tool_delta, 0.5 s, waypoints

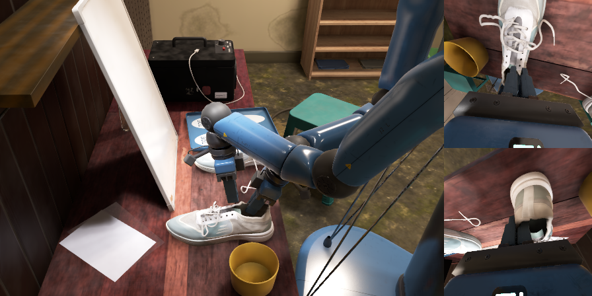R 89 767 758, -42 91 4, -13 -1 -99, 8. L 35 716 749, 19 96 -21, 3 21 98, 10. Base. Camera 825, 1 60 80, 100 -1 0

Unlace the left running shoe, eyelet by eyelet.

R502499503500500500492 L515504517514484500499 B500500500
